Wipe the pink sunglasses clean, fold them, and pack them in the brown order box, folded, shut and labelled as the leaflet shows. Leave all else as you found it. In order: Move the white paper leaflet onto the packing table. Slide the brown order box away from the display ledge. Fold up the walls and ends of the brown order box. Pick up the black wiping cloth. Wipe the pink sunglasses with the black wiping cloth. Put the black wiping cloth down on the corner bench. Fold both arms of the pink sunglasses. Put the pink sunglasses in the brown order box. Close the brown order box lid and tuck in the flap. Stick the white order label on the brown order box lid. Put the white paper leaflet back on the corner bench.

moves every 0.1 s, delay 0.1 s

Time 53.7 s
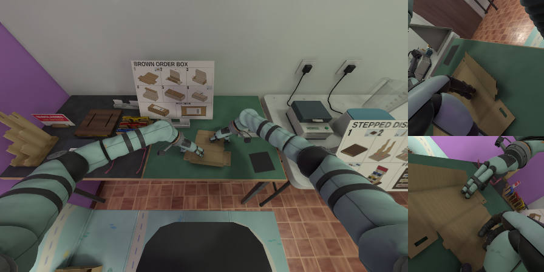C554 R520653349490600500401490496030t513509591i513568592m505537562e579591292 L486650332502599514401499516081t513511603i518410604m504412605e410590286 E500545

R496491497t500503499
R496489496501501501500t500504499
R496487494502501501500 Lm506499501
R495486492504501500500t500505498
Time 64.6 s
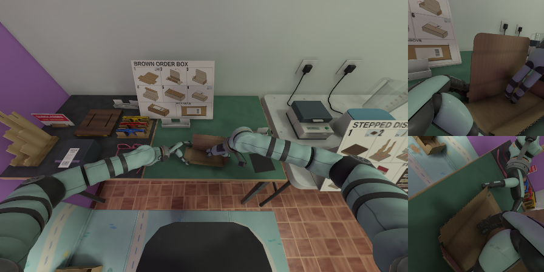C554 R519649328515597520402513512081t513490603i518591603m503590605e597590284 L487649330577562484474507404081t513511603i517409603m504410605e398596271 E500545

Ri500498501 L503501500499488500500i501504501
L502501506498495501500i501505501
L503498507497499501500i500507502
Ri501499500 L503495505496500500500t502498501i500508503
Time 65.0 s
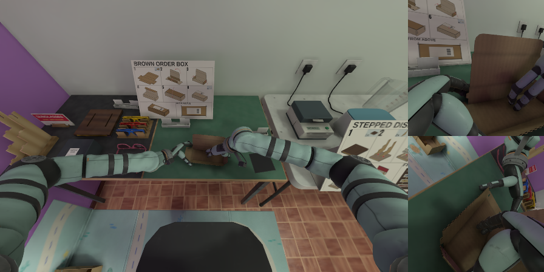C554 R519649328515597520402513512081t513490603i517590604m503589605e597590284 L488649330579561494488505401081t511513602i518413604m504410605e398586280 E500545

Ri501499500 L503496504497500500500t502497501i500508502
Lt504496502i500507502
Li500504500
Ri501498500m501498502 Lt505497502i500503501
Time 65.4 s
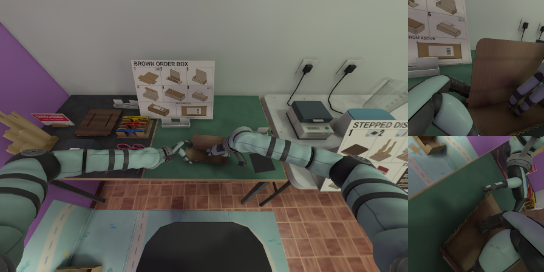C554 R519648328515597520402513512081t513490603i518590604m504589605e597590284 L489647331579561491488502401081t510511603i518420606m504410605e399582283 E500545

Lt506497501
Ri500497501 Lt504499501i500499501m500505501
Ri500496502m501499502 L502500501t502499500i500496499m500511500
Ri500494502 Lt502496501i500496499m500501500
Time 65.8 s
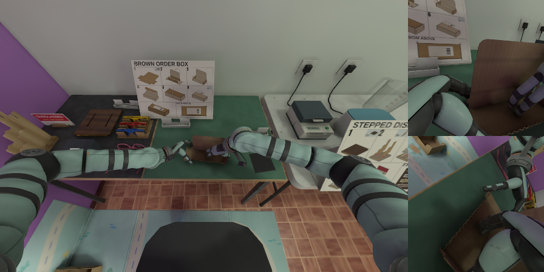C554 R519648328515597520402513512081t513490603i518588604m503588606e598590284 L489647331579561491488502401081t511511603i517420607m504413605e399582283 E500545

Ri500492502m501500501 Lt503492503i500501500m500499500
Ri500492502 L502500501499500500500t504490504i500504501
Ri500492502 Li500506501m500501500
Ri500491502m502501500 L502500502m500501500
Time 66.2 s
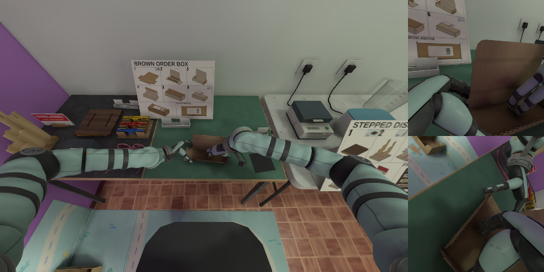C554 R519648328515597520402513512081t513490603i518586605m503588606e598590284 L489647331579561490487501401077t510506604i517419606m504414605e399582283 E500545

Ri500490502m502502500 Li500504500m500502500
L502500501499499501500
Ri500489502m502503500 Lt503497501
Ri500488503 L502501501500500500500i500502500m500501500
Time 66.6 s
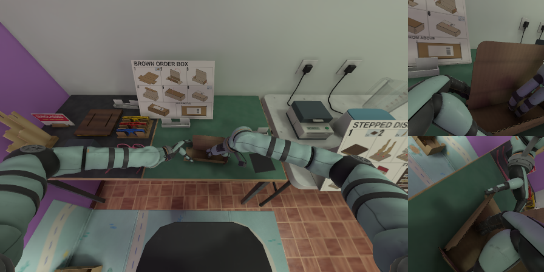C554 R519648328515597519402513512081t513490603i518586605m503588606e598590284 L489646332578561490488500401072t511504605i517423606m504416605e399580284 E500545

L501501501
Rm502504499
Lt501498500m500501500
hold
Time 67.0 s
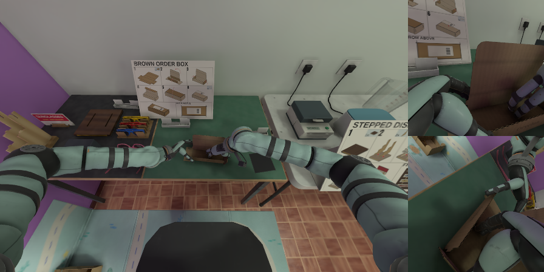C554 R519648328515597519402513512081t513490603i518586605m503588606e598590284 L489646332578561490488500401071t512503605i517423606m504416605e399580284 E500545

Ri500488502m501503499 Li500502500
Lt501498500i501503500m500501500
Rm500502500
Rm499499500 Lt500497500m500502500
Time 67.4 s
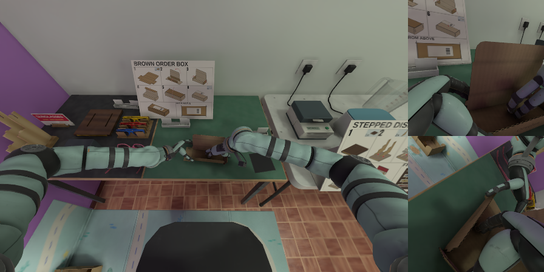C554 R519648328515597519402513512081t513490603i517586605m505592605e597590284 L490646332578561490488500401069t512501605i517424606m504417605e399580284 E500545

Li500503500
Rm499498500 Lt500497500
Lt501497500i500503500m500501500
Lt501497500i500504500m500502500
Lt501497500
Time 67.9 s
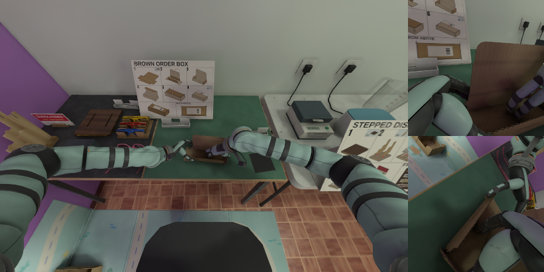C554 R519648328515597519402513512081t513490603i517586605m504590605e597590284 L490646332578561490488500401065t511499605i517425606m504419605e400580285 E500545

Rt500500499i501488502 Lt501497500i500504500m500502500
Lt501496500i500504500m500502500
Rt500499500 Li500505500m500502500
Lt500496500m500502500
